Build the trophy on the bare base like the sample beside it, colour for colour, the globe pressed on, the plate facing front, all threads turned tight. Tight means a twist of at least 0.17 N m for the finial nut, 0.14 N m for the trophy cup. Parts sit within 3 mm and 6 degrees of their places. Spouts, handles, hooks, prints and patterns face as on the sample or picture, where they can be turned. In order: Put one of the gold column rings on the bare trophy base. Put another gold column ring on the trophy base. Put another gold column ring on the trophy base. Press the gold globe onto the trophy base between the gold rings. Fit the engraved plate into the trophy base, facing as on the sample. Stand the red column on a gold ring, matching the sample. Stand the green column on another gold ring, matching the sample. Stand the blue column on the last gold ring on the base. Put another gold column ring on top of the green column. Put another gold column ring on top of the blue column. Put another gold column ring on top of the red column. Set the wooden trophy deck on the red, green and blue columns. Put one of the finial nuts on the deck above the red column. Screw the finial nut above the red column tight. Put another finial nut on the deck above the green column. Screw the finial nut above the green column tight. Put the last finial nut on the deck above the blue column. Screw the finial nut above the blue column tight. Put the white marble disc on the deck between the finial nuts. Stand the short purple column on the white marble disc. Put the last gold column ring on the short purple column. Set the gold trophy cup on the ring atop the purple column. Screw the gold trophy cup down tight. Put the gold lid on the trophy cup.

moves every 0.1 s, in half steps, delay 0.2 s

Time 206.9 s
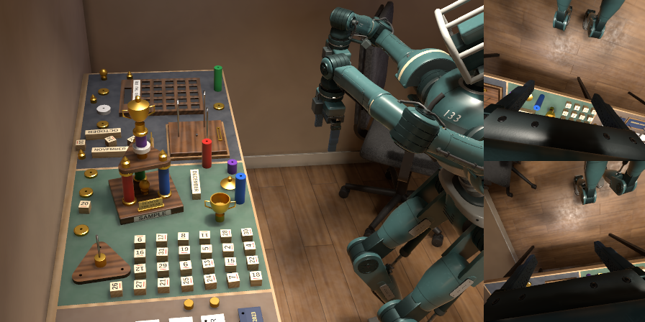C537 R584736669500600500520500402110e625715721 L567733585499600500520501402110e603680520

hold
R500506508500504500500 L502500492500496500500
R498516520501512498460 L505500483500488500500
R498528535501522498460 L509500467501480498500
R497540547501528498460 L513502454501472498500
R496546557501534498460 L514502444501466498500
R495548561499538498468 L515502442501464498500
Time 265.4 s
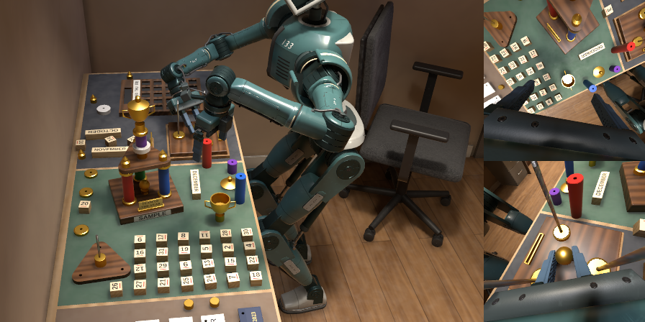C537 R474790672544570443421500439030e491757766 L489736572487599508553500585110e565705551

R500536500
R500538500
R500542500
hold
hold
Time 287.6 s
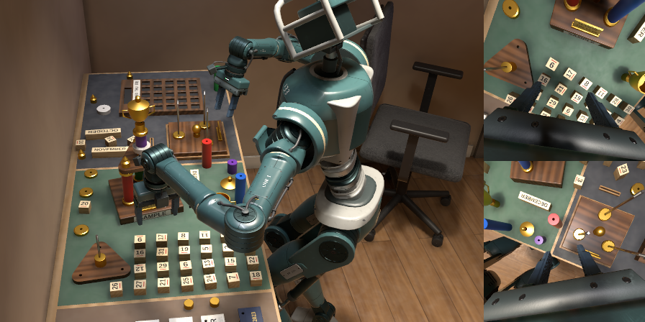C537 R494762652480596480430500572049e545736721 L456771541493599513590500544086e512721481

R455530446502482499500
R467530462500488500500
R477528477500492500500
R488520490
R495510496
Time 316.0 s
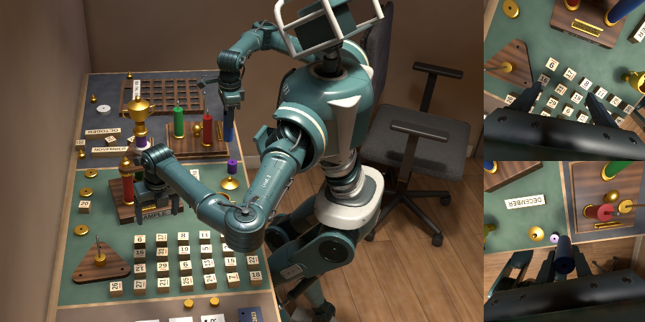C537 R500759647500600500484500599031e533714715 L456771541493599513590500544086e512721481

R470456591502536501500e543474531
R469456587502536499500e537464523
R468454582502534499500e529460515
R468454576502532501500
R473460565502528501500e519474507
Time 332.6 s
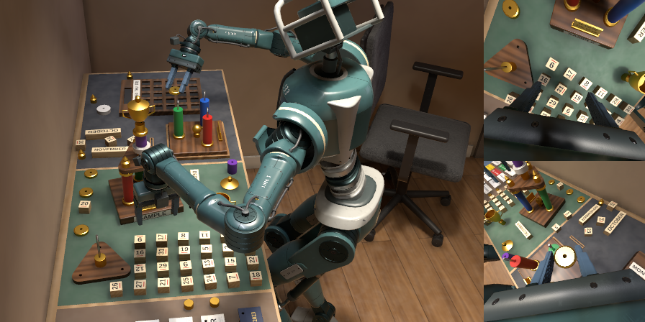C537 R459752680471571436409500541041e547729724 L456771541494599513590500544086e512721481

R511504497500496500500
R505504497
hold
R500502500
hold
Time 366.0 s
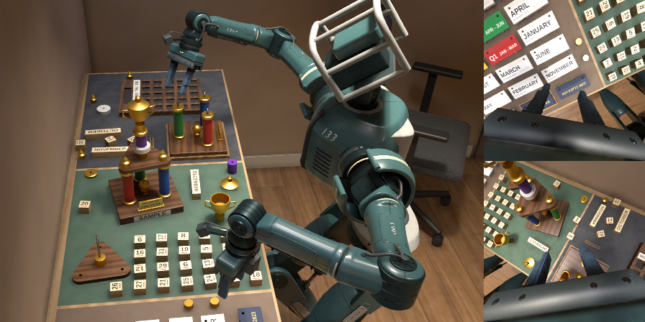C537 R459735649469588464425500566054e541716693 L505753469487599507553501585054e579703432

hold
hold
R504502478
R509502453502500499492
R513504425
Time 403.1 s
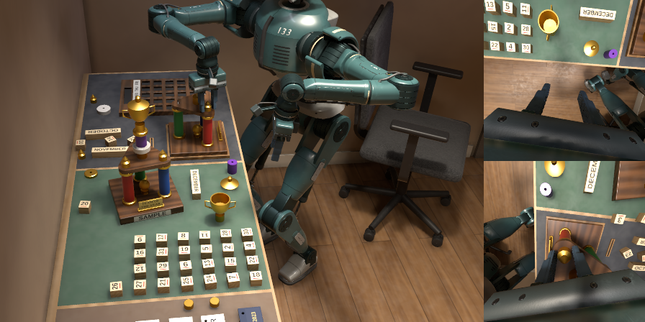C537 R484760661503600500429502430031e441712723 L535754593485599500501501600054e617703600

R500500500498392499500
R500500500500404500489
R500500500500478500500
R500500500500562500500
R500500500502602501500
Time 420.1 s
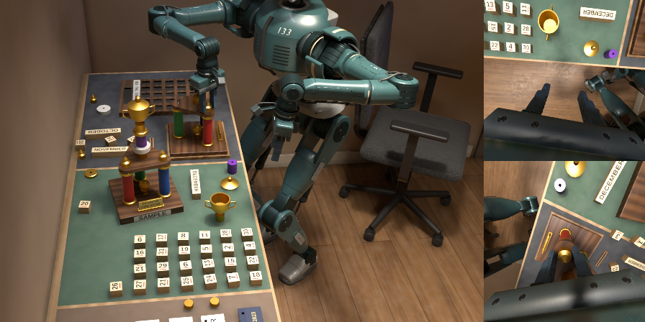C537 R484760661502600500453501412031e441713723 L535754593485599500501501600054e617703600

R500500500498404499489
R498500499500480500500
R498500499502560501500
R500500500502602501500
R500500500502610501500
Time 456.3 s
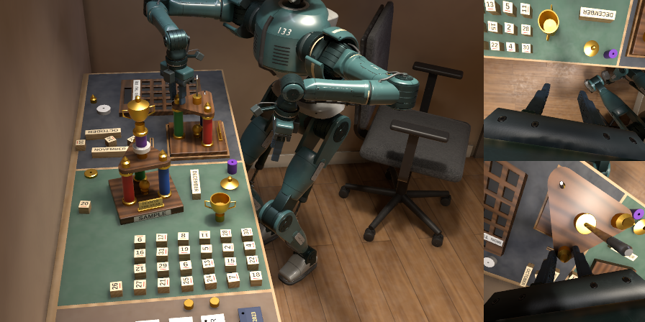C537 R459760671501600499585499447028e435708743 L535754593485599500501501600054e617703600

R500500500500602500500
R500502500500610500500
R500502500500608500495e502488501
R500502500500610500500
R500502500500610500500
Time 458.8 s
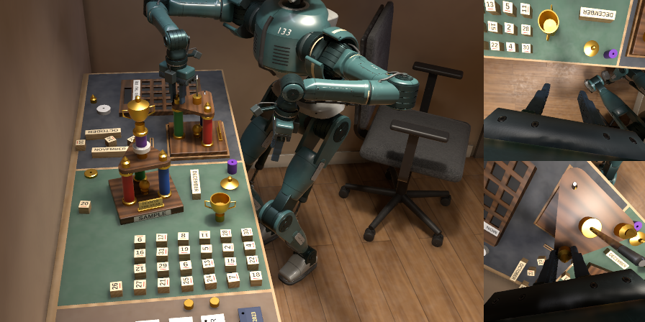C537 R459760671501600499584499446024e435708743 L535754593485599500501501600054e617703600

R500500500500610500500
R500502500500610500496
R500502500501612498500e502490501
R500502500501610498500
R498502499500608500500
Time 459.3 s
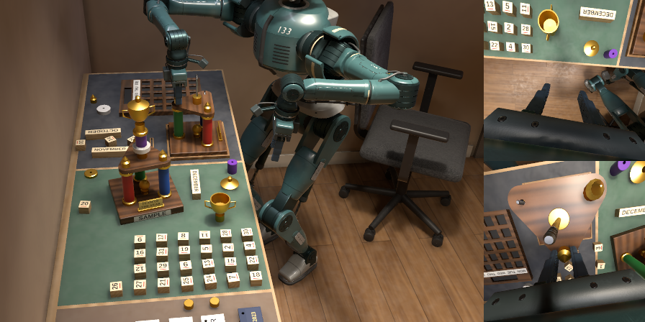C537 R459760671501600499502499400024e435706743 L535754594485599500501501600054e617703600

R498502499500610500500
R498502499500596500510
R500500500500522500508
R500500500500440500500e500498500
R500500500500398500500
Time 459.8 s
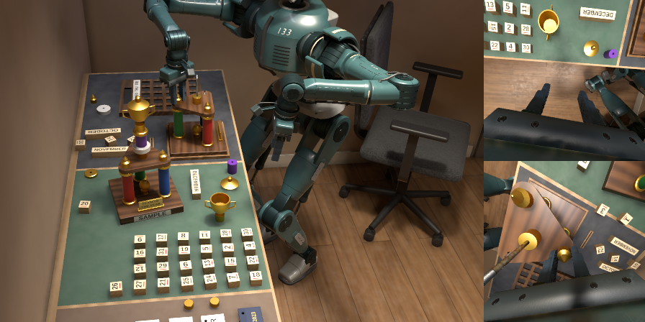C537 R459760671500600499440500420032e435705742 L535754593485599500501501600054e617703600

R500500500500392500500
R500500500500392500500
R500498500500390500500
R500500500500388500500
R500500500499390502500e500502500
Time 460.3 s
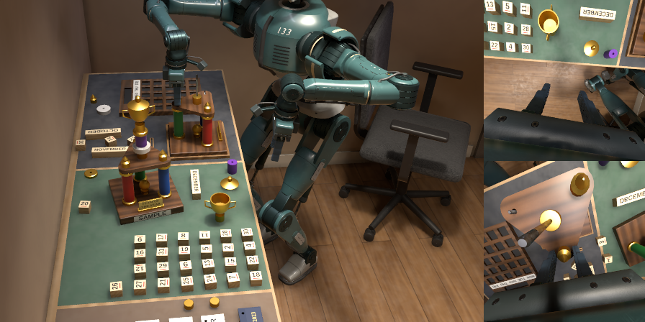C537 R459760671501600499524499403032e435707742 L535754593485599500501501600054e617703600

R500500500499390502500
R500500500500404500489
R500500500500480500500
R500500500500560500500
R500500500500600500500
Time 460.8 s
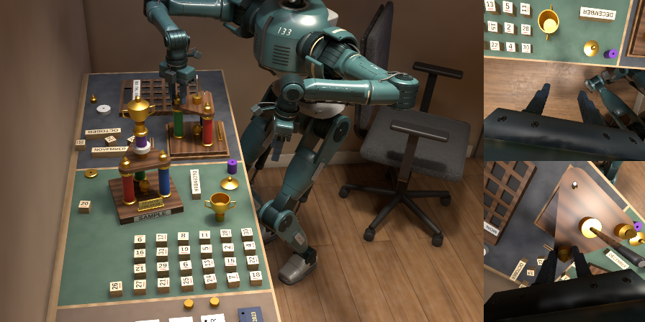C537 R459760671501600499584499445025e435708743 L535754593485599500501501600054e617703600

R500500500500610500500e502486499
R500500500501610498495
R500500500501612498500
R500500500500610500500
R500500500500610500500
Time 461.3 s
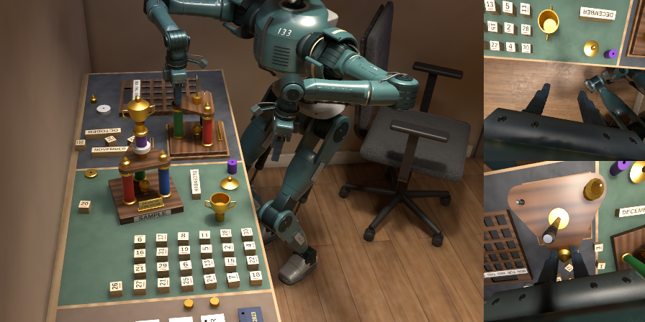C537 R459760671501600499503499400024e435706743 L535754593485599499501501600054e617704600

R500500500500610500500
R500500500500596500510e502486501
R500500500500520500507
R500500500500440500500
R500500500500398500500
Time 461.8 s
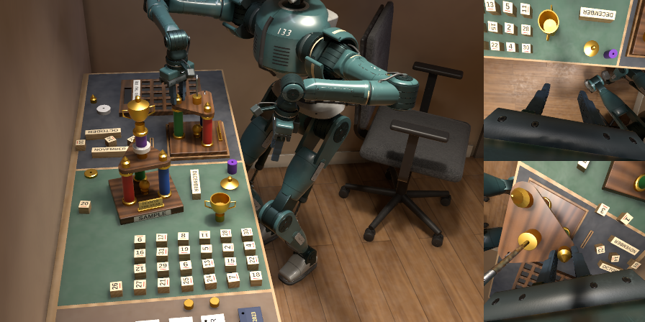C537 R459760671500600499434500425031e436704743 L535754593485599499501501600054e617704600

R500500500500390500500
R500500500500390500500
R500500500500390500500
R500500500500390500500e500500500
R500500500500390500500
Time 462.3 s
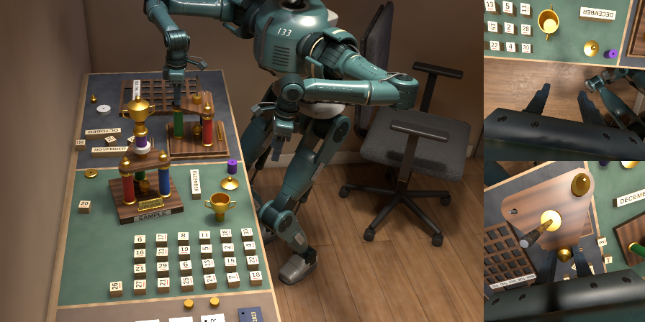C537 R459760671501600499524499403031e435707743 L535754593485599500501501600054e617704600

R500500500499390502500
R500502500499404502489
R500500500500480500500
R500500500500560500500
R500500500500602500500
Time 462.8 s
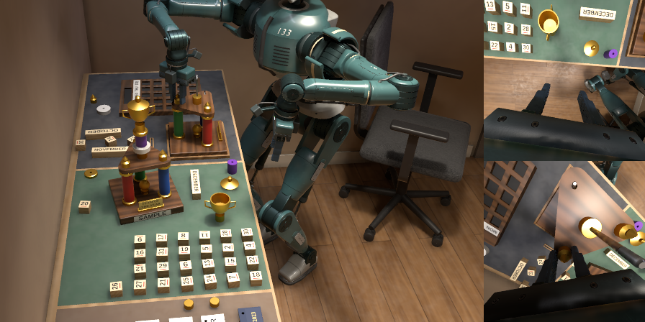C537 R459760671501600499580499440025e435708743 L535754593485599500501501600054e617703600

R500500500500610500500e500490500
R500500500501610498495
R500500500501610498500
R500500500500610500500e502490501
R500500500500608500500
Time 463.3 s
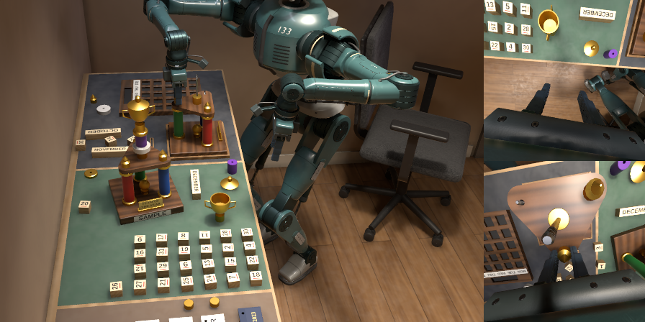C537 R459760671501600499502499400024e435706742 L535754594485599500501501600054e617703600

R500500500500608500500
R500500500498602499500
R500500500500566500500
R500500500500526500500
hold
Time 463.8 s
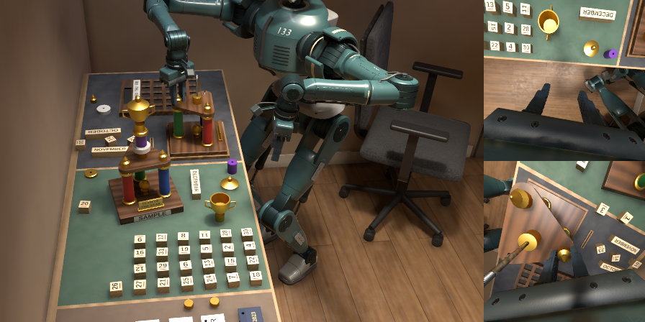C537 R459760671500600499424500434024e435705742 L535754593485599499501501600054e617703600

hold
R500500500500454500510
R500500500500410500507e500500500
R500500500500392500500
R500498500500390500500
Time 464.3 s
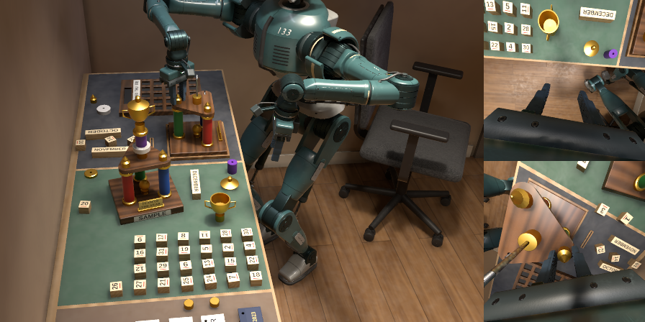C537 R459760671500600499447500415034e435705742 L535754593485599500501501600054e617703600

R500500500500390500500
R498498499500390500500
R500498500500388500500
R500500500500390500500
R500500500499392502500e500500500
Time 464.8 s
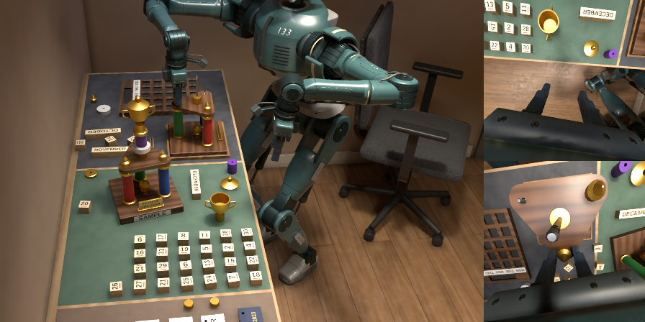C537 R459760671501600499544499410031e435707742 L535754593485599500501501600054e617703600

R500500500499406502489
R500500500500480500500
R500500500500560500500
R500500500500602500500
R500500500500610500500
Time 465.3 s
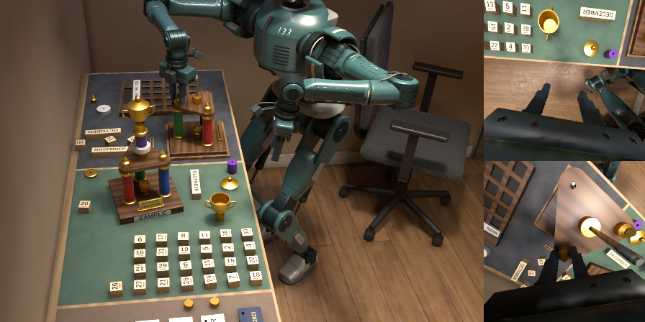C537 R459760671500600499574499433024e435708742 L535754593485599500501501600054e617703600

R500500500501610498495e502486501
R500500500501608498500
R500500500500610500500
R500500500500612500500
R500500500500610500500
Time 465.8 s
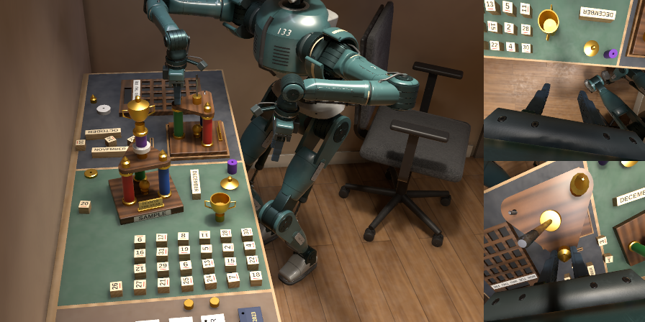C537 R459760671501600499483499401024e435705742 L535754593485599500501501600054e617703600

R500500500500596500510
R500500500500520500507
R500500500500440500500
R500500500500398500500e499500502
R500500500500390500500
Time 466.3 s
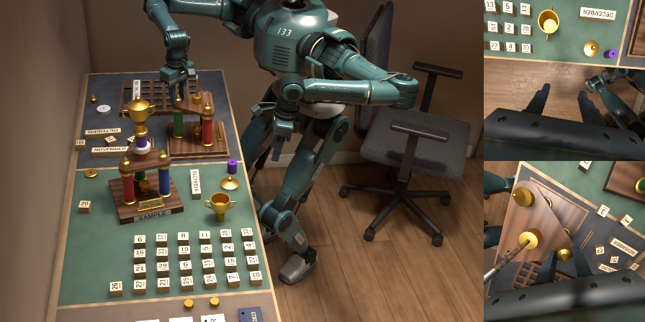C537 R459760671501600499447500415031e435705742 L535754593485599500501501600054e617703600

R500500500500390500500
R500502500500390500500
R500500500500390500500
R500500500500390500500
R500500500499388502500
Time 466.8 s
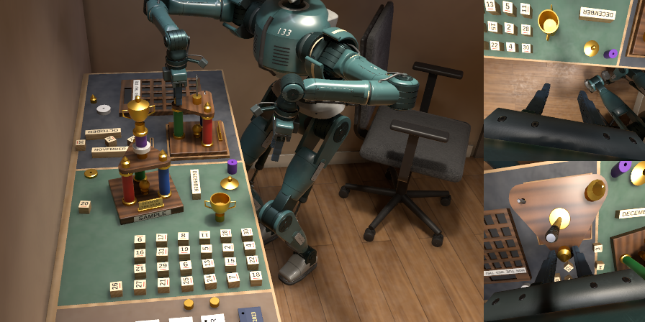C537 R459760671501600499543499410031e435707742 L535754593485599500501501600054e617703600

R500500500499406502489e500498500
R500500500500478500500
R500500500500560500500
R500500500500602500500
R500500500501612498500
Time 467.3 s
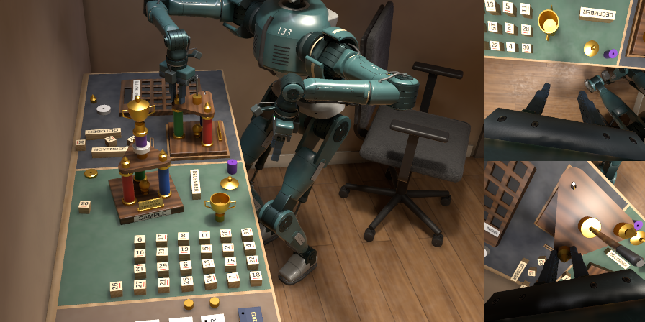C537 R459760671500600499567499426024e435707742 L535754593485599500501501600054e617703600

R500500500501610498495
R500500500500610500500e502486501
R498500499500610500500
R498500499500612500500
R498500499500610500500
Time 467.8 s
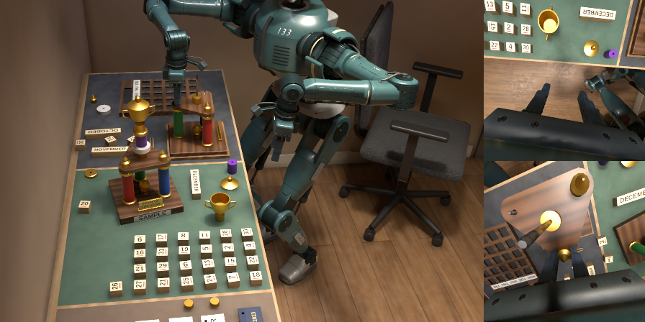C537 R459760671501600499483499402024e435705742 L535754594485599500501501600054e617704600

R500500500500596500510
R500500500500520500507
R500500500500438500500
R500500500500398500500
R500500500500390500500e500500500
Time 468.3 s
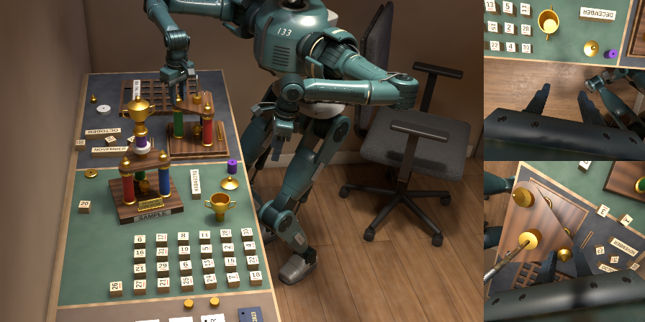C537 R459760671501600499447500415031e435705742 L535754593485599500501501600054e617703600

R500500500500390500500
R500500500499390502500
R500500500500388500500
R500500500500390500500
R500500500500392500500
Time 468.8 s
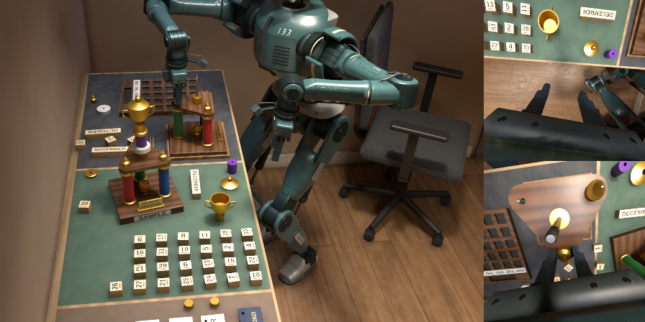C537 R459760671501600499544499410031e435707742 L535754593485599500501501600054e617703600

R500500500499404502489
R500500500500478500500
R500500500500562500500e500492500
R500500500500602500500
R500500500500608500500
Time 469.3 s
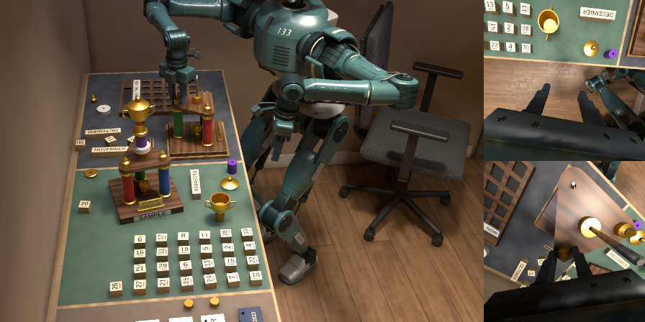C537 R458760671501600499574499432031e435708743 L535753593485599500501501600054e617703600

R500502500501610498500e502488501
R500500500500610500500
R500500500500610500500
R500500500500608500500
R500500500498610499495
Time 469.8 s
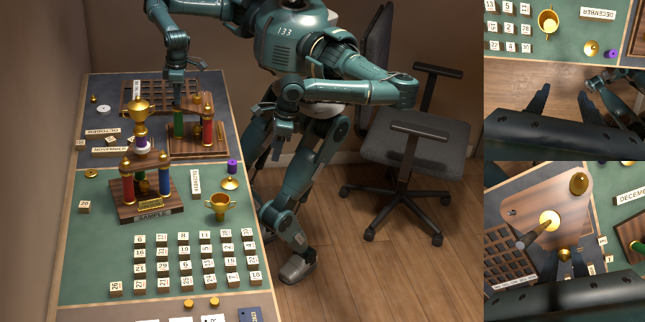C537 R459760671500600499473499404024e435705742 L535754593485599500501501600054e617703600

R500500500498604499500
R500500500500568500500
hold
hold
hold
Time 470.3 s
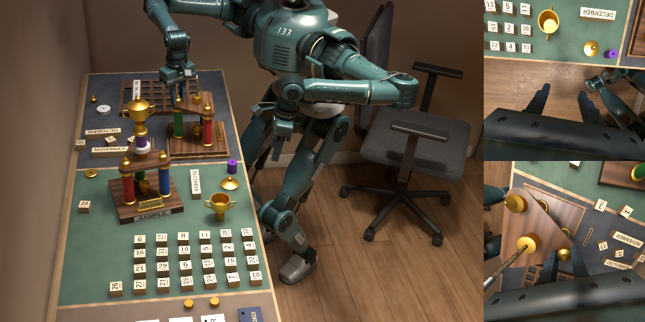C537 R459760671500600499423500436024e435705743 L535754593485599499501501600054e617703600

R500500500500456500510
R500500500500410500507
R500500500500392500500e500500500
R500500500500390500500
R500498500500390500500
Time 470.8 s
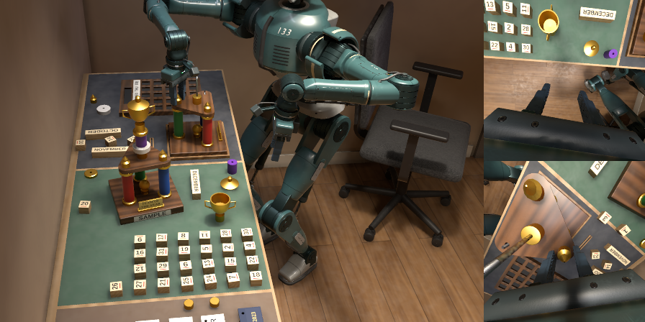C537 R459760671501600499465499406031e435705743 L535754593485599500501501600054e617703600

R500500500500390500500
R500500500499390502500
R500500500499392502500
R501500498500390500500
R500500500502406501489
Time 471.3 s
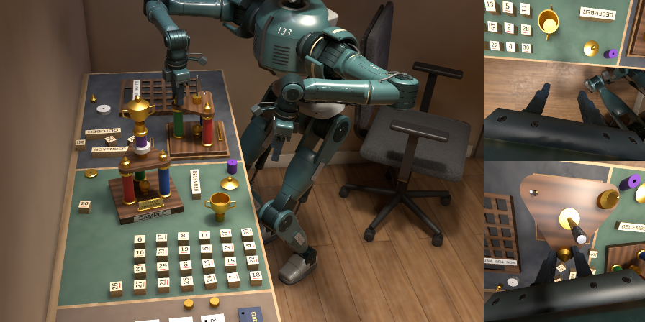C537 R459760671500600498568499427031e435708743 L535754593485599500501501600054e617703600

R500500500502480501500e501496498
R500500500500560500500
R500500500500602500500
R500500500500612500500
R500500500500610500496e501486502
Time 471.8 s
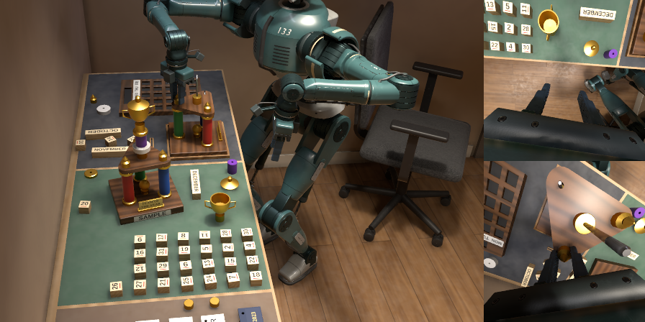C537 R459760671500600499550499414024e435708742 L535754593485599500501501600054e617703600

R500500500498610499500
R500500500498610499500
R500500500498610499500
R500500500500610500500
R500500500500594500510
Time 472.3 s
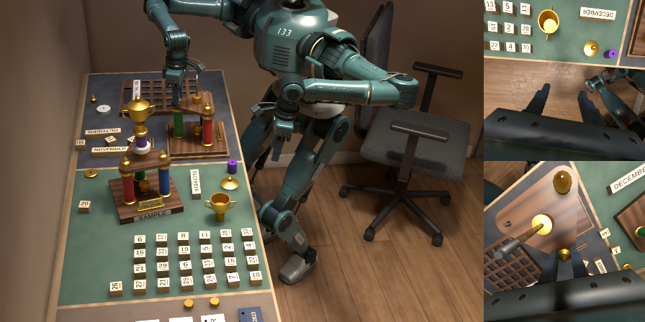C537 R459760671500600499463499407024e435705743 L535754593485599500501501600054e617703600

R500500500500522500508
R500500500500440500500e499498502
R500500500500398500500
R500500500500390500500
R500502500500390500500
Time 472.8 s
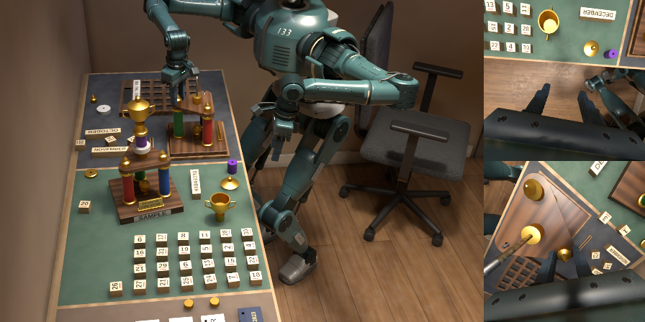C537 R459760671500600499465499406032e435705742 L535753593485599499501501600054e617703600

R500500500500392500500
R500500500500390500500
R500500500500390500500
R500500500499390502500e501500498
R500500500499404502489
